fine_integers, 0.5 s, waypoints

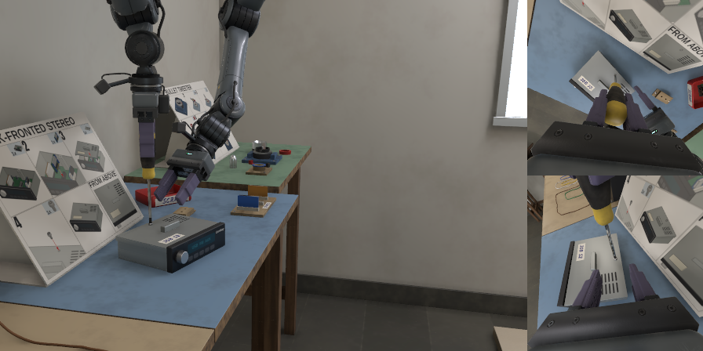R 328 -52 920, 38 71 -59, 88 -47 0, 50. L 361 8 1036, 1 1 -100, 16 -99 0, 29. Base. Camera 88 1158 1262, 2 -97 -23, -100 -3 1
32822,-5201,91985,-21023,-12563,-10671,4953,36148,763,103558,-31269,-2462,-100,2942,0,0,0

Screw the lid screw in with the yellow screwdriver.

32828,-5167,91992,-21022,-12562,-10673,4953,36104,735,103408,-31348,-1241,-108,26,12,-5,4
